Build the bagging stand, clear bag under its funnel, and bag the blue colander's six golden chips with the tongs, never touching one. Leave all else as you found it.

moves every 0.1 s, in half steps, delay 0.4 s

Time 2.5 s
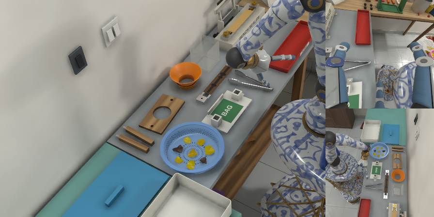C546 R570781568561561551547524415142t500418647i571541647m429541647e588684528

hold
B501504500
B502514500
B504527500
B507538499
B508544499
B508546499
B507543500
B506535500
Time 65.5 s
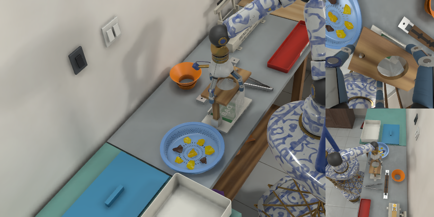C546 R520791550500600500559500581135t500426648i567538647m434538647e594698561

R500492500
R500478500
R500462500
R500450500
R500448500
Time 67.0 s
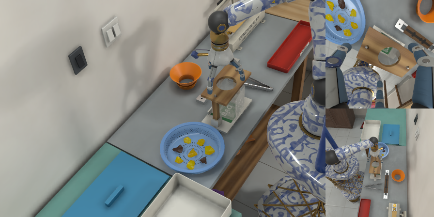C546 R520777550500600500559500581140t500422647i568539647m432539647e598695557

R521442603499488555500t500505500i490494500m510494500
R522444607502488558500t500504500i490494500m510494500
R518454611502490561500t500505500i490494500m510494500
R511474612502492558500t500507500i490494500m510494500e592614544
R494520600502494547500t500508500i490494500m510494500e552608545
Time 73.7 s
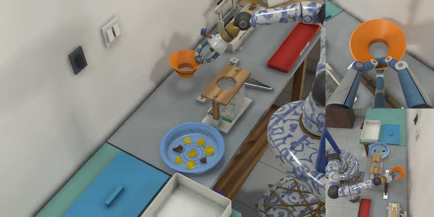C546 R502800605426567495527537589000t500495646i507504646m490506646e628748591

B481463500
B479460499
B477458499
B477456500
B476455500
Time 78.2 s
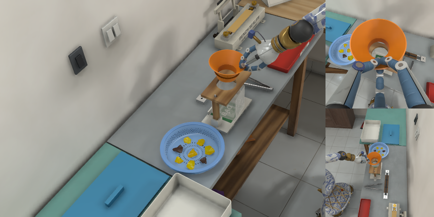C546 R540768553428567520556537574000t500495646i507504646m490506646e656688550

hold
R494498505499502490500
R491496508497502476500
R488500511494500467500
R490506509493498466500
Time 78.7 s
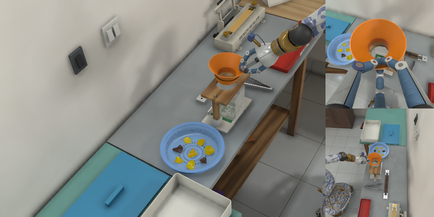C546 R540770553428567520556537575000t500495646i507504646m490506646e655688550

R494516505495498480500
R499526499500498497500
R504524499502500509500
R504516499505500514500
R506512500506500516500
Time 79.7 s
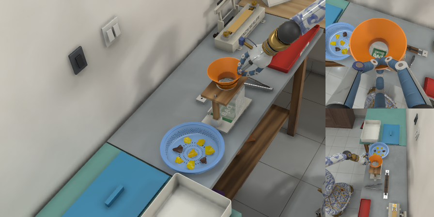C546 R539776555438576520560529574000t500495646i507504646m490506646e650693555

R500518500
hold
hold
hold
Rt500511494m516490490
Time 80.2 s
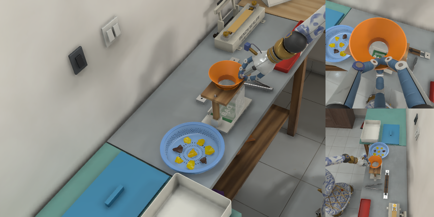C546 R540782554433571521558532575000t500495646i507504646m491506646e648692553

R503498500t500500498i495497495m506496495
R503496500t500481501i513508500m489506500
R504492499t500471501i525515501m476513500
R514478495t500468501i528518502m474515501
R529462493499502501500t500480500i519512501m483510501
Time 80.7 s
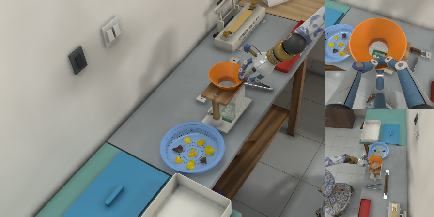C546 R540782554433571521558532575001t500494646i507503646m490506646e648692553

R546452493489512500500t500491500i509505500
R552456498476524498500t500498500
R543484509461540495500
R532516520451552494500
R526532525447560492500
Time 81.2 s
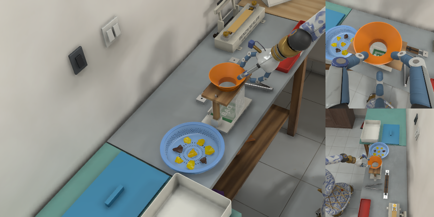C546 R546775553434572521561535572064t500460647i534520647m466520647e656687548

R527534527448564494500
R529534525452566492500
R527534527454568491500
R524532527457568488500
R524532527459570488500
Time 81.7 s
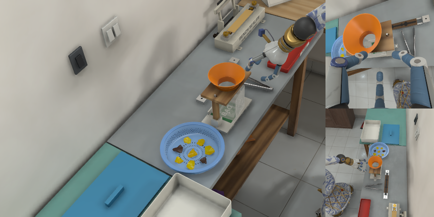C546 R555778558446583517584551517064t500460647i535520647m465520647e660687550

R526532525462570488500
R527532524467572487500
R526532525469572487500e483518523
R526534525472574485500e484522533
R527534527474576483500e483524535
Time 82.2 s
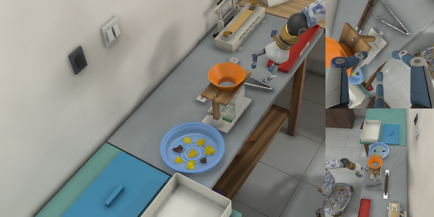C546 R563787564464593511575536445064t500460647i535520647m465520647e657690556

R526532525477576483500e483526535
R524532527482576484500e480526529
R520536531484578482500e476530533
R502546541487576482500e460544537
R479554554489568483500
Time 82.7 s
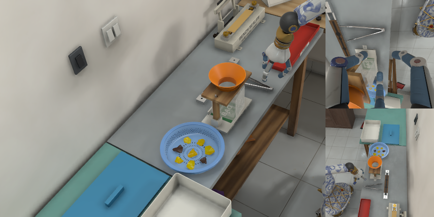C546 R571796571483598505523509403064t500460647i535520647m465520647e653695563

R454554559493544487500
R440546555497522494500
R447534543501508499500
R462522530
R474510516
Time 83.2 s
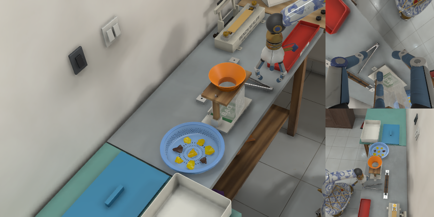C546 R569809583500600499463499407064t500460647i535520647m465520647e641709573

R485506511e495518510
hold
hold
hold
hold
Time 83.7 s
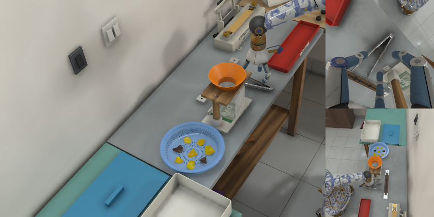C546 R559814590501600500459500409064t500460647i535520647m465520647e632720576

hold
hold
hold
R500518497
R503538494500498500500
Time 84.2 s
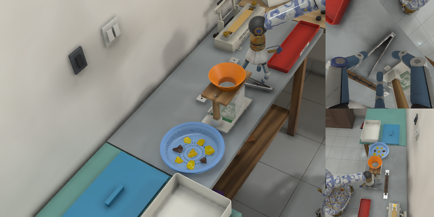C546 R559814590500600500460500409064t500460647i535520647m465520647e633720577

R503552494499496501500
R503554497
R501548499
R501538499
R500520500
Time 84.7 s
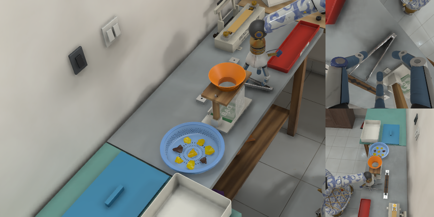C546 R560821589500600500461500408064t500460647i535520647m465520647e632723578

R500506500
Ri499500500
hold
Rt500503500i497499500m503498500
R500500500t500505500i495498500m505497500
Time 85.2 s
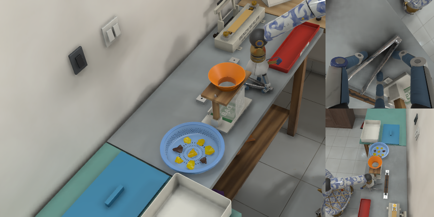C546 R560829589500600499461499408064t500460647i535520647m465520647e630726579

R500496500
Rt500505500i496497500m505497500
R501496499t500505500i496497500m505497500
Rt500505500i496497500m505497500
R500498500t500500499i495497500m500499500
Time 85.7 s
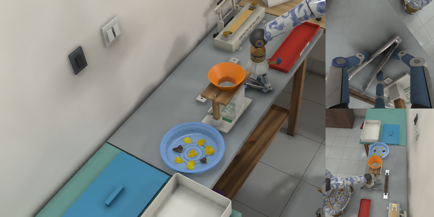C546 R560829589500600499461499408057t500464647i532519647m469518647e630726579

Rt500499500i495497500
Rt500502499i499499499m502498499
Rt500508498i496497498m508495497
Rt500513496i492494496m514492495
R500498500499500496500t500513496i488492495m514491494
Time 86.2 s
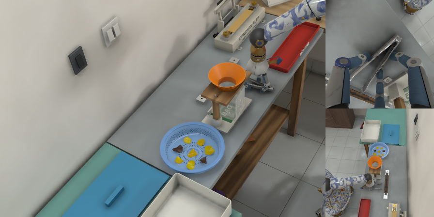C546 R560828589500600499461499408050t500465647i527516647m472517647e630726579

R499498501496500490500m509493496
R497500500496500487500t500507499i493495498m505495499
R499500501496500487500t500507499
R500498500495500488500t500507499i497497500m503497500
R500498500495500488500t500504499i500498501m500499501
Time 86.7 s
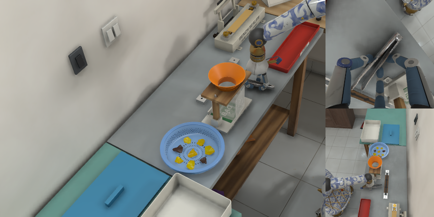C546 R560828589503600498461499408025t500476644i517510643m485509642e629728579

Rt500504499i500497500m500499501
Rt500504499i499497500m501499501
Rm501498500
Rt500505499i498496499
Ri497496499m502498500
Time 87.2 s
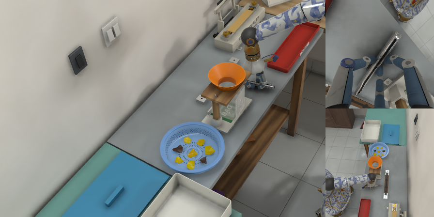C546 R560828589513599494461500408020t500480644i515509644m486508644e625733578

R500500500499500499500t500505499
Ri497496499m502497500
Rt500506498i496496498m502497499
R500494500m503497499
R500474500t500507498
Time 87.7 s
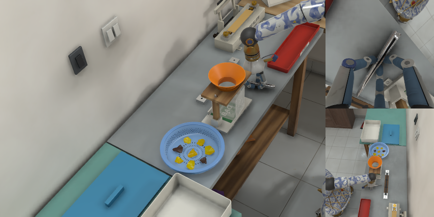C546 R560828589513599494461500408017t500481645i515508644m487507644e625733578

R500448500
R500416500e519464497
R500392500t500507497i497496499m502495498e523462498
R501380501t500508496i496495498m504494497e520460492
R500376500500498500500t500509496i495494497m505493496
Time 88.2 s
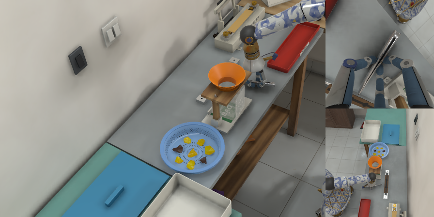C546 R560823589514599494461500408015t500482646i513507644m488508645e625731577

R500372500t500510496i494493497m506493496
R501374499i494493496
R497376497500498500500t500510495
R493380493500492503500t500509496i492496496m508495495
R484394479497476511500
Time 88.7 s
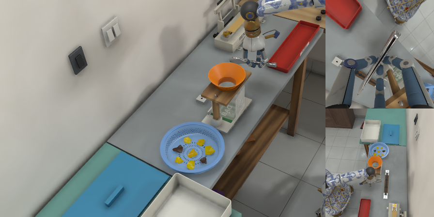C546 R560791589513599495462500408014t500482646i512507644m489507645e630720574

R473418465495460518500
R464452457496450525500t500510496i495494497m506494497
R460482453497446527500
R460496453499446528500e525486510
R461498452502446528500e526490517
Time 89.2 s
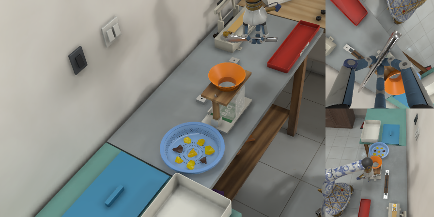C546 R556762585506600494477496403009t500482646i508507643m493507643e629714567

R461498454506446530500e525490515
R460498453507446531500
R461498452510446532500
R462500453511448530500
R460500453514448530500
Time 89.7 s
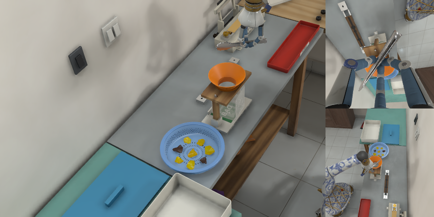C546 R545760573484599493528497404009t500482646i508507643m493507643e635711569

R458500454517448530500
R461498454520450531500
R462500453523452531500
R461500452524452532500
R460500453526454531500
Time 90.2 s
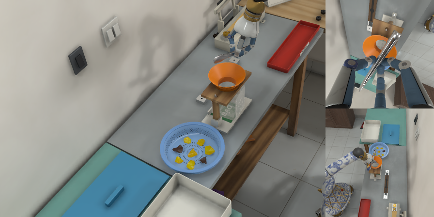C546 R533759560463592491568521430009t500482646i508507643m493507643e638709571

R461500454528456531500
R461502452531456531500
R461500452533458533500e495496488
R460500453534460531500
R460500453537462531500
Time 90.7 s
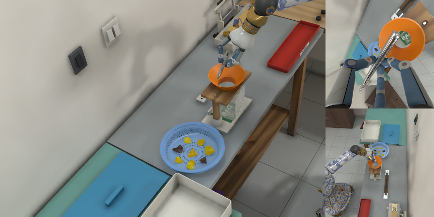C546 R522759548443581491580553472009t500482646i508507643m493507643e638710571

R460502453540464531500
R461502454541464530500
R461500454543466532500
R460502453543470532500
R460500453545472532500
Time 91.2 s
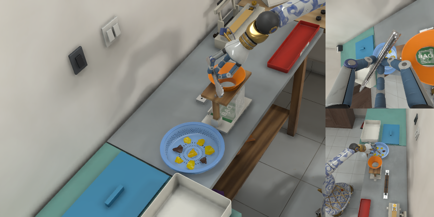C546 R511758535425566491563575521009t500482646i508507643m494507643e634709567

R460500453547474530500e472502461
R460502453547476530500e467520476
R458502454550478530500e461534487
R458500454550480530500
R459498456551484532500
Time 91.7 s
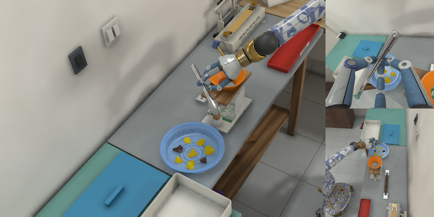C546 R500758522412547491530569566009t500482646i508507643m494507643e628709557

R461500454551486532500
R460500453552488531500
R460506453554490529500
R460528453554492529500
R462556459550496528500
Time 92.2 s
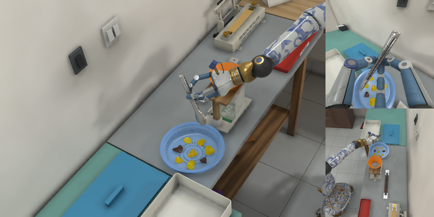C546 R488758510404526492501536593009t500482646i508507643m494507643e617719553

R473588471535498520500
R486610485516498512500
R497614497
R501606499501500501500t500507497i499497499m501496498
R501580499
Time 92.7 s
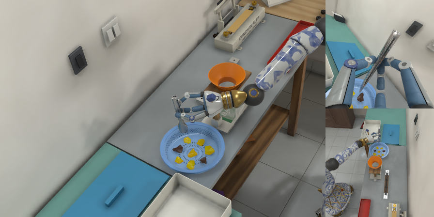C546 R478768498400506493492491599009t500482646i508507643m494507643e606735543

R500554500
R500530503
R501518501
hold
hold
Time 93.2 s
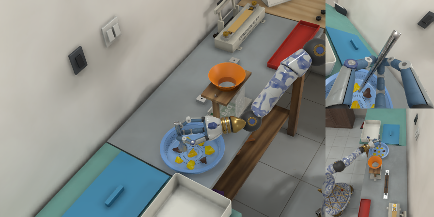C546 R478792498400504492492488599010t500482646i508507643m493507643e601752542

hold
hold
R493492495499504499500t500505498i499498499m501496499
R488484492497508497500t500502500i500499500m500499500
R486480488496508498500t500499500i501500500m499500500
R486482488496508498500t500499500i501501500m499501500
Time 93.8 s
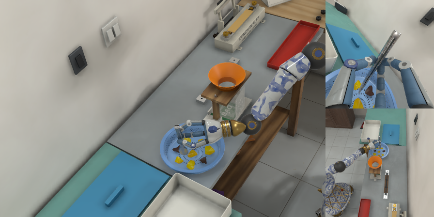C546 R478795498400504492492488599010t500482646i508507643m493507643e601754542

R485482487496508498500t500499499i502501500m498501500
R486482488497508497500t500499499i503501500m497501500
R493488493497506497500i504500500m497500500
Rm497500500
R500498500t500502498i503499500
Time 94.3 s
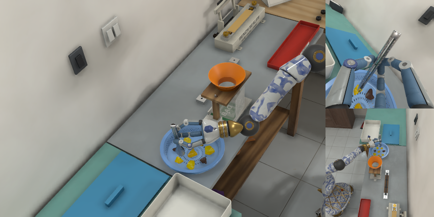C546 R474791496400506498498491600014t500478647i508509643m492509644e600753535

Rt500503498m498499500
Rt500504498m498498500
Rt500501499i508500503m493499502
Rt500501500i505500502m496499502
Rt500501500i500499500m501500500
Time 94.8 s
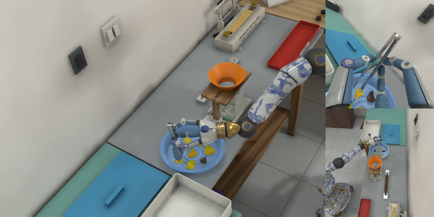C546 R473789494400507502501493600021t500475647i512511643m489511644e599753533

Rt500501500i496500498m503500499
R500496500t500500499i497500498
hold
Rm501499499
hold
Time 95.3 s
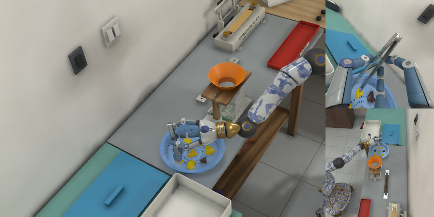C546 R473789494400507502501493600026t500474647i516512645m486512645e599753533

Rt500503500i499498500m501499499
Rt500504500
R500500503501502501500t500502499i505498502m496497501
R500508511503510500500t500501499m496497502
R498518521503518500500i505499502m496498502
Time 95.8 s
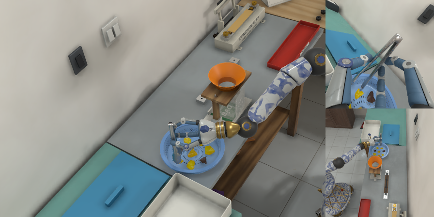C546 R473789494400507502501493600027t500472646i514513644m487512644e599752533

R497526527504524502500t500501500i502499501m499500501
R496532528506524500500t500501500i500499500
R498534518
R501534507501506501500
R503532503
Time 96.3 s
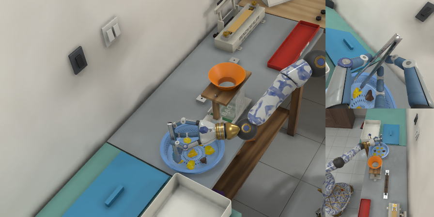C546 R472791498401507511510491599030t500471647i518512646m484511646e599756529

R501528499
R500516500
hold
hold
hold
